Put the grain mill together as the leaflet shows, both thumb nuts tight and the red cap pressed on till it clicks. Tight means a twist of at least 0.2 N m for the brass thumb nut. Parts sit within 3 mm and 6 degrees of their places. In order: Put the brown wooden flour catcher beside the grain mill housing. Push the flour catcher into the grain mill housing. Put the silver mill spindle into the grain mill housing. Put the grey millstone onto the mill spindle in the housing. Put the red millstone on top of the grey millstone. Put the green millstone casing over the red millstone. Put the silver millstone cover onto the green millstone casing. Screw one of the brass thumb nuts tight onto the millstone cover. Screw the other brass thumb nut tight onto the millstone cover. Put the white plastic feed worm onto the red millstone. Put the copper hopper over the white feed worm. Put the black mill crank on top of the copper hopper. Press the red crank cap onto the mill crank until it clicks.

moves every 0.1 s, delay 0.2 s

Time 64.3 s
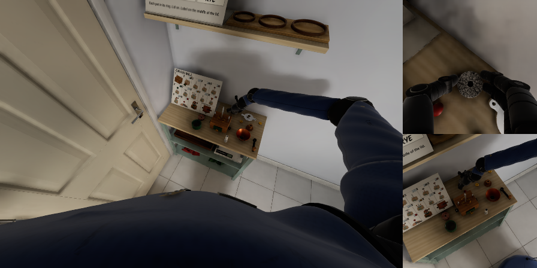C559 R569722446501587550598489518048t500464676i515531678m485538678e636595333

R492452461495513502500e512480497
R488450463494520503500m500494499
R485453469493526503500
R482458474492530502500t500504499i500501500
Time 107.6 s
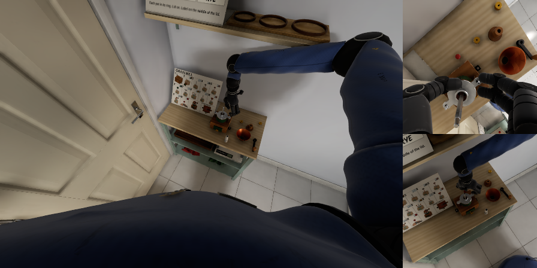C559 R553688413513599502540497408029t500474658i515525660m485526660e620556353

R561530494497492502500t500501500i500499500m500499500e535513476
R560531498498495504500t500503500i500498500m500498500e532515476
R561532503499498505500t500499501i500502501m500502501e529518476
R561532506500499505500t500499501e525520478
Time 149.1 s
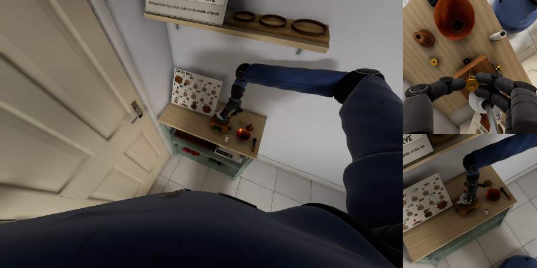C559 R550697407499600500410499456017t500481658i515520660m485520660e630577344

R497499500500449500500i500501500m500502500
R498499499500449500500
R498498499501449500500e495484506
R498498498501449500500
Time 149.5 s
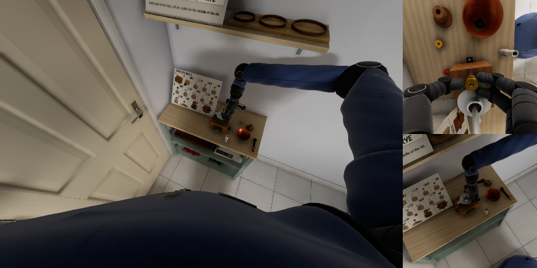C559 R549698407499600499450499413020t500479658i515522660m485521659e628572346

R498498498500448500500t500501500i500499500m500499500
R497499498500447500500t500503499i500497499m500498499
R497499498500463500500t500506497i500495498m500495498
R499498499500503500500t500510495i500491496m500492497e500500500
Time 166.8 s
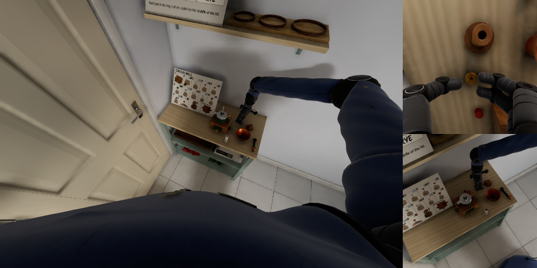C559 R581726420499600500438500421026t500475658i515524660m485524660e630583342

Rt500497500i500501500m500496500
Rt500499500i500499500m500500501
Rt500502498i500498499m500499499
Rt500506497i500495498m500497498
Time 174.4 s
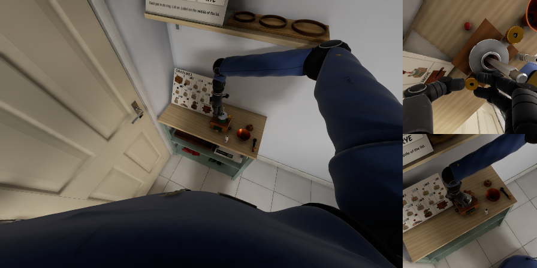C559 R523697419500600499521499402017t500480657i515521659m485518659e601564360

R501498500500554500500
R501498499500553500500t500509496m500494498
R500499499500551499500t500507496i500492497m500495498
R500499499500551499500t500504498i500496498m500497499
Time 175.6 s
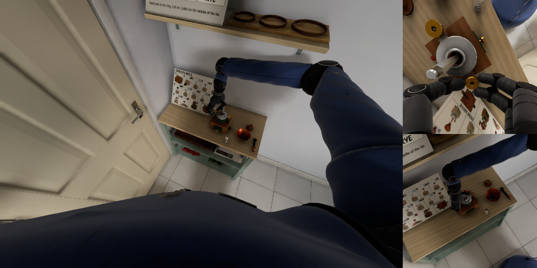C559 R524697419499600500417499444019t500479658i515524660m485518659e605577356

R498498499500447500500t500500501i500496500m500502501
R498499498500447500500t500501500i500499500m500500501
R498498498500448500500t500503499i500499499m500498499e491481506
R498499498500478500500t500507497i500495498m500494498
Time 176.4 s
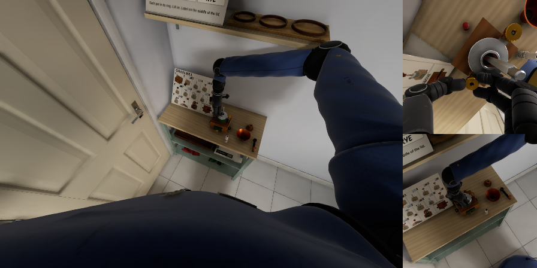C559 R523697419500600499507499400015t500481657i515521659m485516659e602565360

R500498499500553500500t500508496
R500498499500552500500t500506497i500493497m500495498
R500499499500551500500t500503498i500497499m500498499
R500499498500550500500t500499500i500500499m500501500
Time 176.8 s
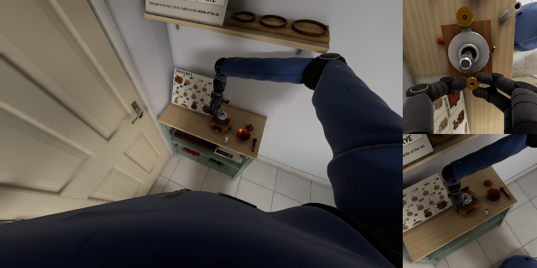C559 R524697419499600500436499423014t500482657i515521659m485516659e604574357

R499499499500535500500t500498500i500502500m500502500
R498499500500498499500t500498500i500502500m500502500e496497502
R497499500500465499500e494485506
R497498500500451500500i500501500
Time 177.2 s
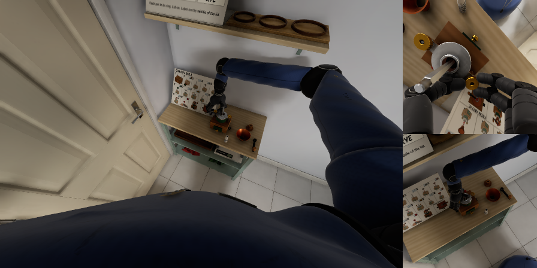C559 R524697419499600500402499479017t500480658i515522659m485518659e606581355

R497499498500449500500
R498498499501448500500
R498498498500448500500
R498498499500447500500t500499501i500496501m500501501e492481506
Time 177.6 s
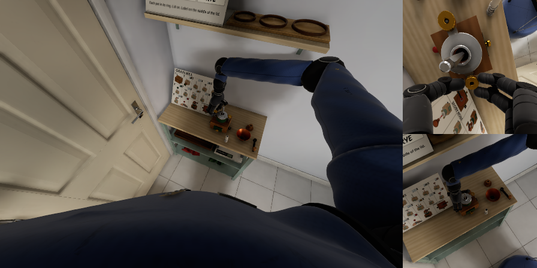C559 R524697419499600500431499427020t500479658i515524660m485519659e605574357

R497499498500447500500t500501500i500499500m500500501
R498498498500452500500t500504499i500498499m500498499
R499498498500485500500t500508496i500495497m500494497
R500498500500525500500t500512494i500491496m500491495
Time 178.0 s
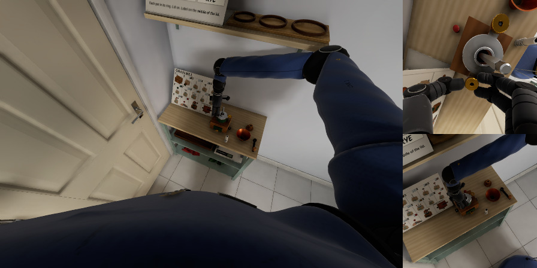C559 R523697419499600499501499400020t500479658i515523660m485519660e602566360

R501499500500548500500e504520496
R501498500500552500500i500492497m500492497
R500498499500552500500t500509496m500493498
R500498499500553500500t500508496i500493497
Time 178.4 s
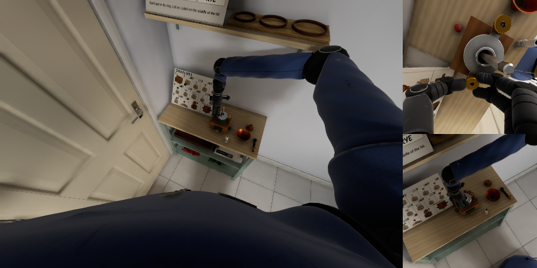C559 R524697419499600499485499401014t500482657i515521659m485516658e603568359

R500498499500553499500t500507496m500495498e501517496
R500499499500552499500t500507496i500494498
R500498499500551500500t500505497i500496498m500496498
R500498499500537500500m500497499
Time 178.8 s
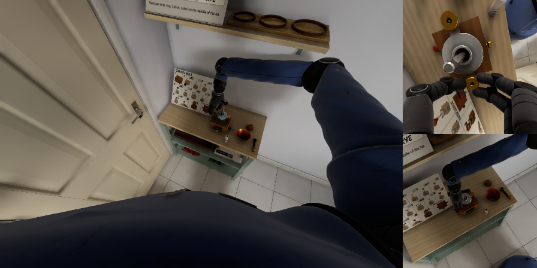C559 R524697419499600500421499439014t500482658i515521659m485516659e605576357

R499499499500517500500i500496498
Rt500505498
hold
Rt500504498m500497499
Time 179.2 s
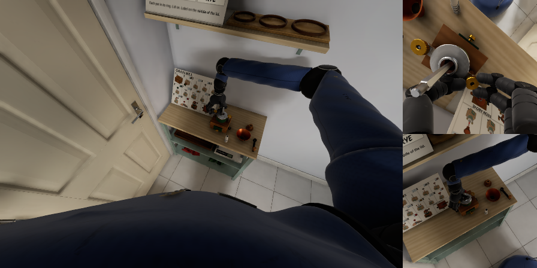C559 R525697419499600500401499487014t500482658i515522659m485516659e606581355

Rt500502499i500498500m500499500e496495503
R498499499500498499500t500500499i500501500m500501500
R498499500500485499500t500498500i500502500m500502500e493483507
R498499500500468500500t500498500i500503500m500503500e495478507
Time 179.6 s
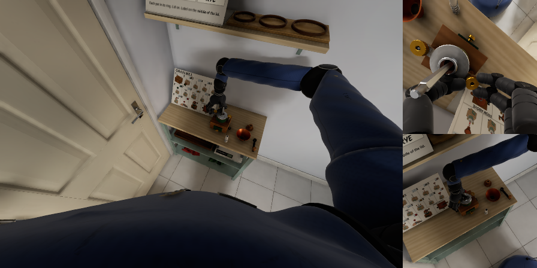C559 R525697419499600500401499487015t500481658i515522660m485517659e606581355

R497498500500457500500i500502500m500502500
R498498498500452500500
R498498499500449500500i500499500e494482505
R498498499500448500500i500497500
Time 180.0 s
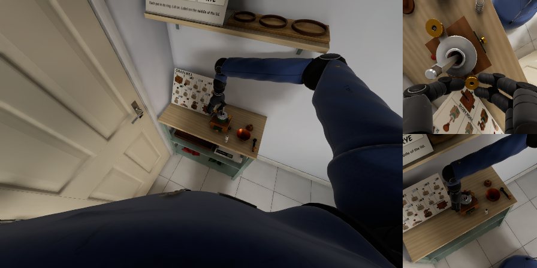C559 R524697419499600500418499443020t500479658i515525660m485519659e604573358

R497499499500448500500
R497499498500448500500i500501500
R498498498500447500500t500502500i500500499m500499500e489478506
R499498498501462500500t500505498i500497499m500496499
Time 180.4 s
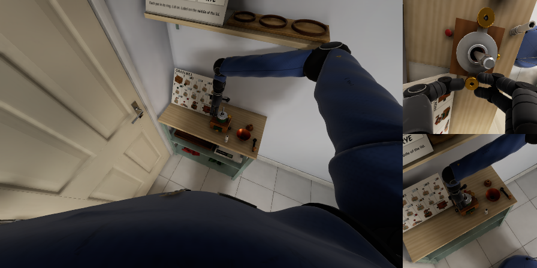C559 R523697419499600499479499402020t500479658i515523660m485519659e602565360

R499498499501502500500t500510495i500492497m500492497
R500499499500537500500t500513493i500489496m500489495
R501499500500552500500t500511494i500492496m500492496
R501499499500554500500t500511495i500492497
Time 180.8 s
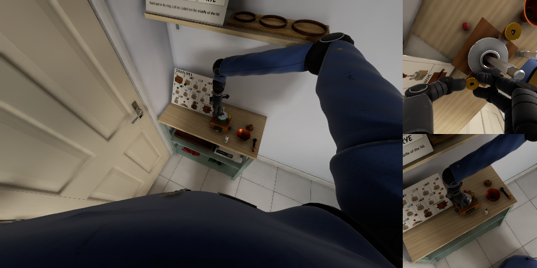C559 R524697419500600500506500400015t500482657i515521659m485517659e600559361

R501498499500553500500t500509496m500493498e507521494
R500498499500553500500t500508496i500494498m500494498
R500498498500553500500t500504498i500496499m500497499
R500499498500552500500t500501499i500499499m500500499e503519495
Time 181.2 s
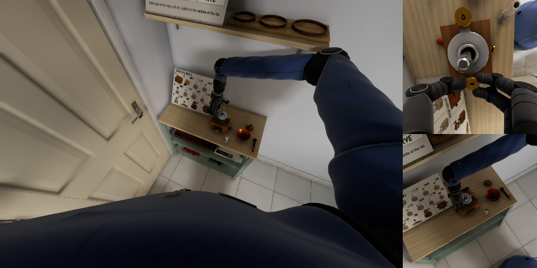C559 R524697419499600500434499425014t500482658i515521659m485516659e603569359

R500499499500544500500t500499500i500501500m500501500
R498499499500510500500t500498499i500502499m500502499
R498499500500472500500
R497499500500452499500t500499500
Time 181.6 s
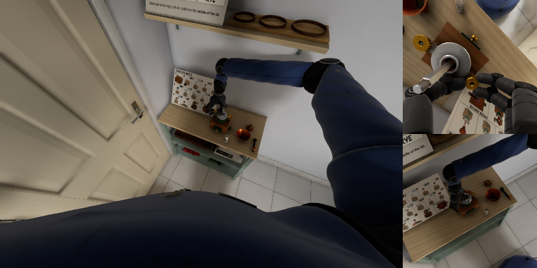C559 R525697419499600500402499481017t500481658i515522659m485517659e606576356

R497499499500448499500e491481507
R497498499501447500500
R498497499500447500500i500498500
R498498498500447500500t500500501i500498502m500501502
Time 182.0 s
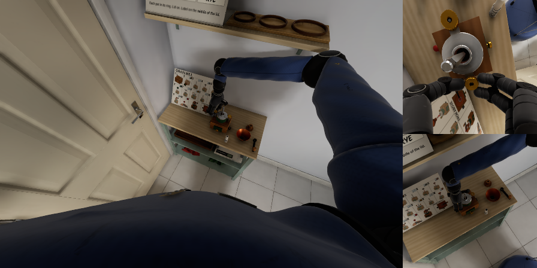C559 R524697419500600500435500424020t500479658i515523658m485519658e603571358

R497499498500447500500i500497502m500502502e488480507
R498499498500448500500t500502500i500501501m500500501
R499498499500478500500t500506497i500498498m500496498
R499498499500519500500t500510495i500494496m500492496
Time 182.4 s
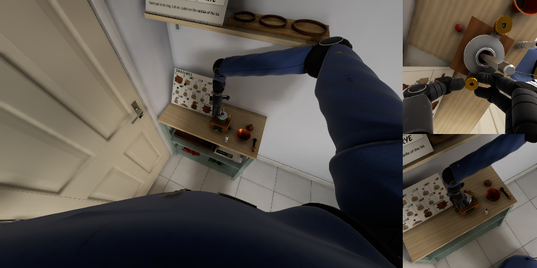C559 R523697419500600499507499400020t500479659i515522660m485520660e600562361

R500499499500546500500t500509495i500493496m500492496
R501499499500553500500m500494498e508523494
R501498499500554500500t500508496m500495498
R500498499500554500500t500509496i500493498m500494498
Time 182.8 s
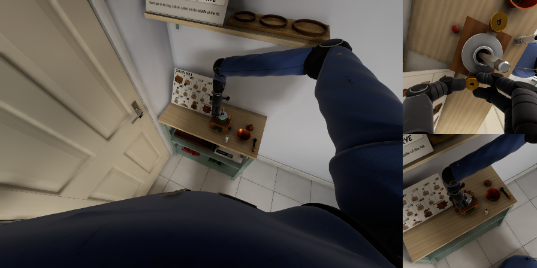C559 R524697419499600499479499402014t500482657i515521659m485517658e601563360

R500498499500553500500t500508496i500494498m500495498e506520494
R500498499500552500500t500503498i500498499m500498499
R500498498500551499500t500499500i500500499m500501500
R499498499500533499500t500498500i500502500m500502500
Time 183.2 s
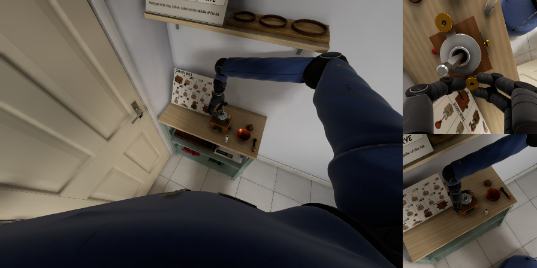C559 R524697419499600500417499445014t500482657i515521659m485517659e604572358

R498499499500494500500
R497498500500462500500i500501500e494487505
R497498500501449500500m500501500
R497498500501447500500
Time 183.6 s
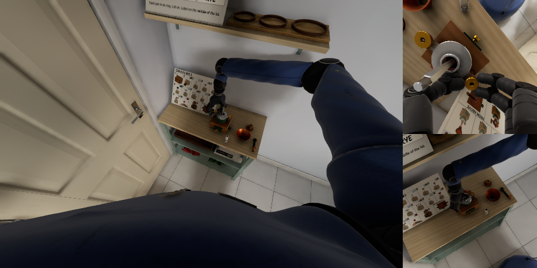C559 R524697419499600500407499464019t500479658i515523659m485518659e605576357

R498499499500447500500e492481506
R498499498500447500500t500500499
R498498498500447500500t500500501i500501501m500501501
R498498498500447500500t500501500i500499500m500499500
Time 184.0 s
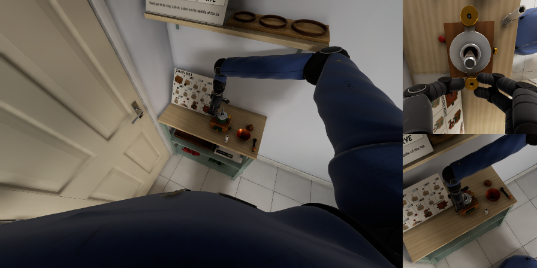C559 R524697419499600499458499409019t500479658i515523659m485519659e603568359

R497498498500457500500t500505499i500497499m500497499e490483505
R499499498500494500500t500510496i500492497m500492497
R500498499500532500500t500513493i500489495m500490495
R501499499500550500500t500511494i500491496
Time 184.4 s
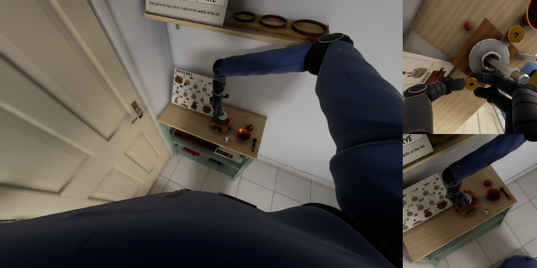C559 R523697419500600499521499402017t500481658i515522659m485518659e599560361

R501498499500554500500t500511494i500492497m500492497
R501498499500554499500t500510495m500494497e506520494
R500498499500554499500t500509496i500493498m500494498
R500498499500554500500t500506497i500496498m500496498
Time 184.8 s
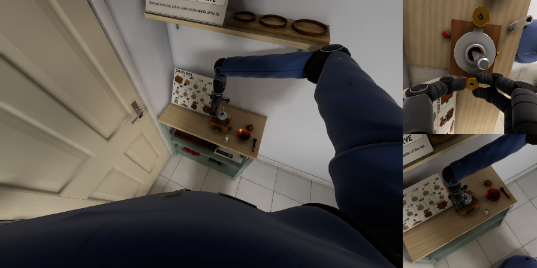C559 R524697419499600499454499411014t500482658i515521659m485516659e603567359

R500498499500553500500t500501499i500499499m500499499
R500498498500550500500t500499500i500501500m500501500e502517496
R499499499500518499500t500498500i500502500m500502500
R498499500501478499500
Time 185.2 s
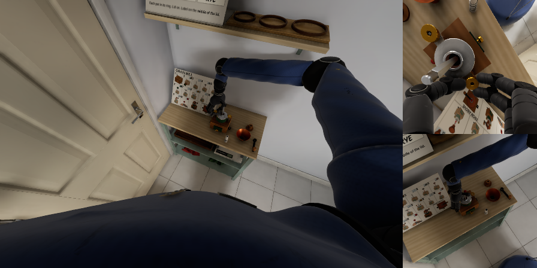C559 R524697419499600500405499468016t500481658i515522659m485517659e605575357

R497498500501455500500
R497499499500448500500i500500499
R497499499500447500500t500500499e491481507
R498498499500447500500
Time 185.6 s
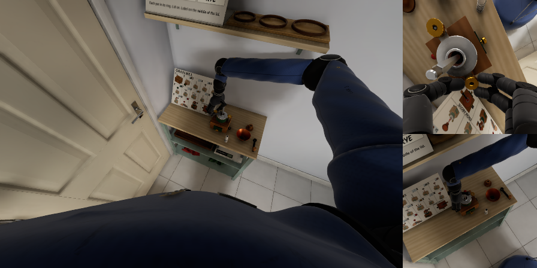C559 R524697419499600500419499441019t500479658i515524659m485519659e605573357

R498498499500447500500t500499500i500499501m500501501
R497498498500447500500t500500501i500501501
R498498498500447500500t500502500i500499500m500498500e489480506
R499498498500470500500t500507497i500495498m500495498
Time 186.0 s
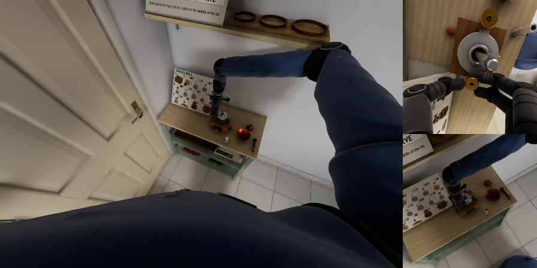C559 R523697419499600499484499401020t500479658i515523659m485519659e602565360

R499498499500512500500t500512494i500491496m500491495
R500499499500543500500t500512494i500491496m500490495
R501499500500553500500t500508496i500494498m500494497
R501498499500553500500t500508496i500494498m500494498e506521495
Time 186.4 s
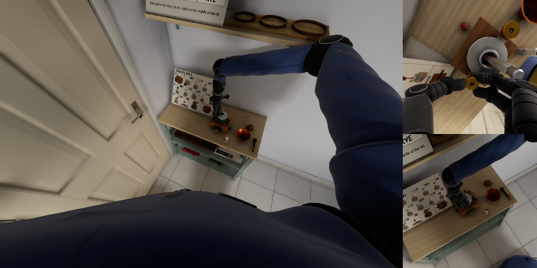C559 R523697419499600499501499400014t500482657i515521658m485517658e600561361

R501498499500553499500t500509496i500493498
R500499499500553499500m500493498
R500499498500552500500t500508496
R500499498500552500500t500507497i500494498m500494498e505519494
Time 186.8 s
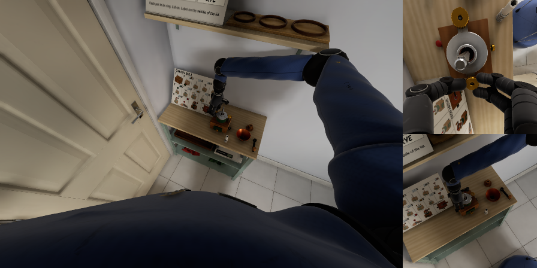C559 R524697419499600499431499427014t500482657i515521659m485517659e603570359

R500499499500543500500t500506497m500495498
R499499499500523499500i500495498m500496498
Rt500505497
Rt500505498
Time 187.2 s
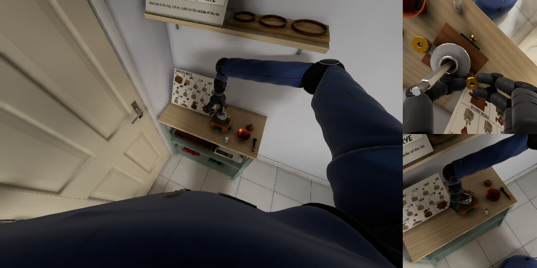C559 R525697419499600500401499485014t500482658i515521659m485516659e606577356

Ri500496499m500497499
Rt500503499i500498499m500498499
Rt500501500i500499500m500499500
R498499499500490500500t500499500i500501500m500501500
R498499500500470500500t500497500i500502500m500503500
R497499500500454500500i500502500
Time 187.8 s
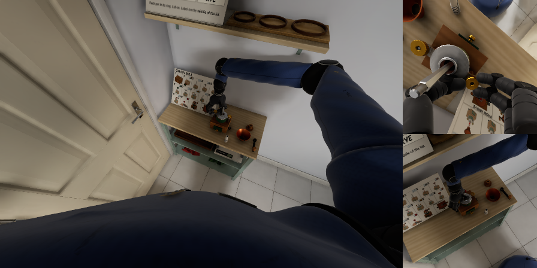C559 R525697419500600500401500487015t500481658i515522659m485517659e605577356

R497499499501449500500m500502500e494482506
R498499498501448500500
R498497499500448500500i500499500
R498498499500448500500t500499500i500497500m500502500
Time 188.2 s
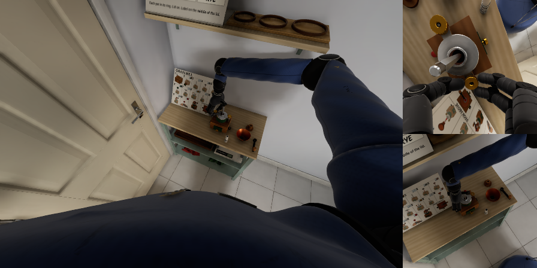C559 R524697419499600500423499436021t500478658i515524660m485519660e604572358

R497498499500447500500t500501500i500500501m500500501e489480507
R498499498500447500500t500502500i500499500m500498500
R498498499500462500500t500506498i500497498m500495498
R499498499500502500500t500510495i500493496m500492496
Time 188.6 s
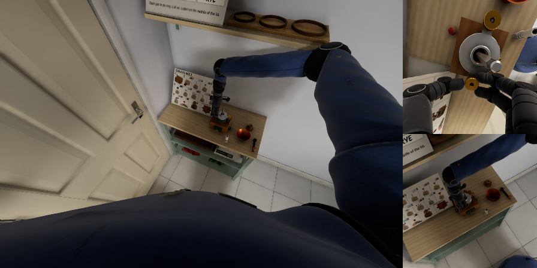C559 R523697419500600499489499401021t500478658i515522660m485520660e601564360

R500498499500537500500t500513493i500490495m500489494
R501498499500552500500t500511494i500492496m500491496e507522495
R501498499500554500500t500510495i500492497m500492497
R500498499500554500500
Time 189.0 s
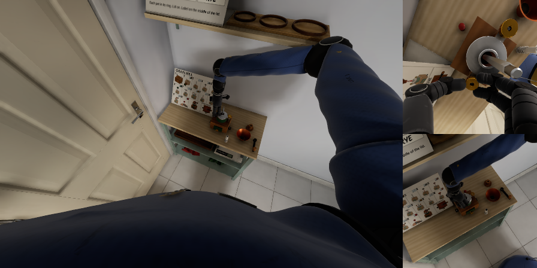C559 R524697419500600499496499400014t500482657i515521659m485517658e601563360

R500498499500554500500t500508496i500493498m500494498
R500498498500553500500t500505498i500496499m500497499e504519495
R500498498500552500500t500501500i500499500m500500499
R499498499500544499500t500499500i500501500m500501500
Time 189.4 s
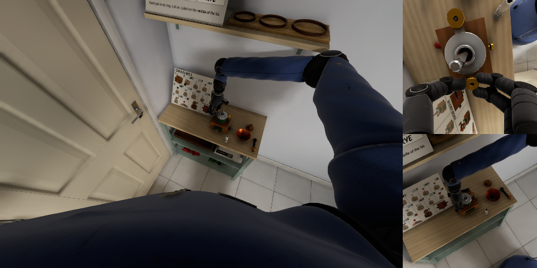C559 R524697419499600500427499432014t500482657i515521659m485516659e604572358

R498499499500510499500t500498499i500502499m500502499
R497499500500472500500
R497499500500452500500e495483505
R498498500500449500500
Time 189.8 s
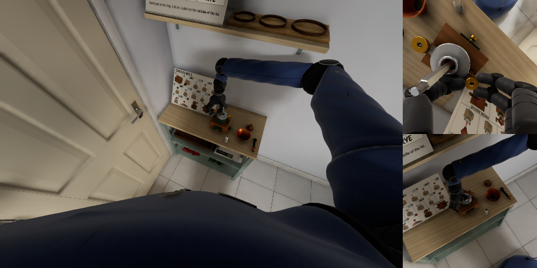C559 R524697419500600500403500477018t500480658i515522659m485518659e605577356

R498498499501449500500
R498498499501448500500
R498499498500447500500t500500501i500498501m500501501e491480506
R497498498500447500500t500501501i500500501
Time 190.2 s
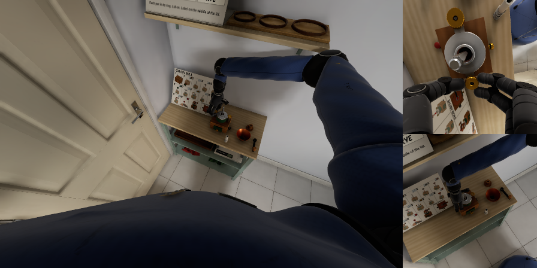C559 R524697419499600500441499419020t500479657i515523659m485519659e604569358

R498498498500447500500t500503500i500499500m500499500
R499499498500474500500t500507497i500496498m500495498
R499498499500516500500t500511494i500492496m500492496
R500499499500544500500t500511494i500492496m500491496e504518497
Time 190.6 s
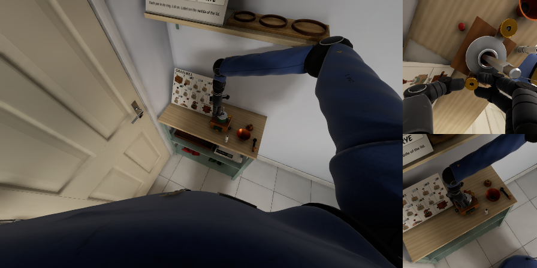C559 R523697419499600499515499401019t500479658i515523660m485520659e600561361

R501499499500553500500i500492497
R501498499500554500500t500510495m500493498
R500498499500553500500
R500498498500552499500t500509496i500494498m500494498
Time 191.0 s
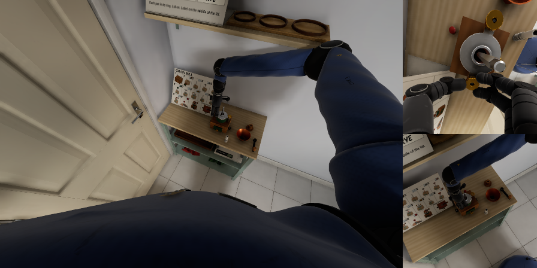C559 R524697419499600499472499404014t500482657i515521658m485517658e602565359

R500498498500551499500t500504498i500497499m500498499e503518495
R500499498500552500500t500500499i500500499m500500499
R499499499500539500500t500498500i500501500m500502500
R499499499500502500500i500502500
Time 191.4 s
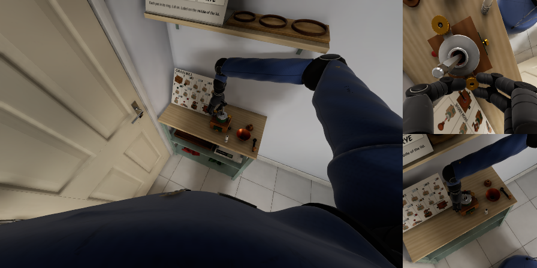C559 R524697419499600500414499450014t500482658i515521659m485517659e605574357

R497498500500467499500
R497498500500451499500e491483507
R497499500500449500500t500500499m500501499
R498499499500448500500e494482505
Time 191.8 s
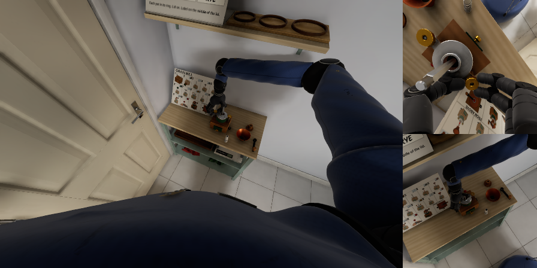C559 R524697419499600500409499459019t500480658i515523659m485519659e605575357

R498498498500448500500
R498498498501447500500t500499501i500497501m500502502e492480506
R498498498501447500500t500501500i500499500m500501501
R498498498500450500500t500504499i500498499m500498500
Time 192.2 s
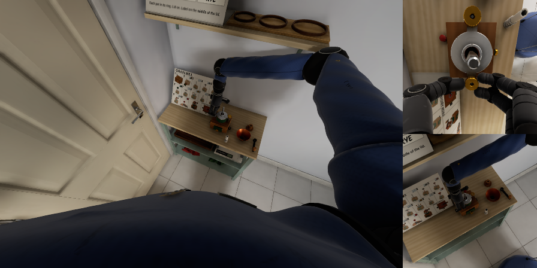C559 R524697419500600499462499408020t500479657i515523659m485519658e602567359

R498499499500482500500t500509496i500495497m500494497
R499499500500523500500t500513493i500491495m500490495
R501499499500547500500i500491496m500491496e507519495
R501498499500553500500t500511494i500491496
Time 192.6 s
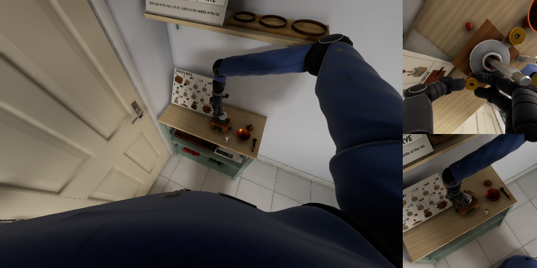C559 R523697419500600500519500402017t500481657i515522659m485519659e600561361

R500498499500554500500t500510495i500491497m500493498
R500498498500554500500i500492497
R500498498500552500500t500508496i500493498m500495498e504520495
R500498498500551500500t500503498i500497499m500498499
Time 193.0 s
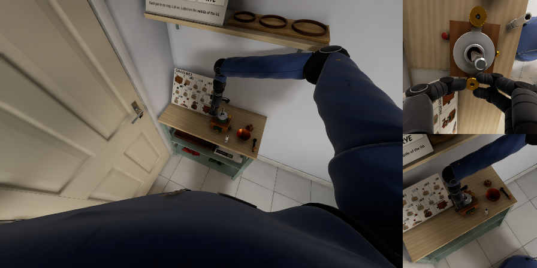C559 R524697419499600500450499413014t500482657i515521658m485517658e603569359

R499498498500552500500t500499500i500501500m500500499
R499499499500533500500t500498499i500502499m500502499
R498499500500494499500t500499499e496496502
R497498500500462499500m500501500
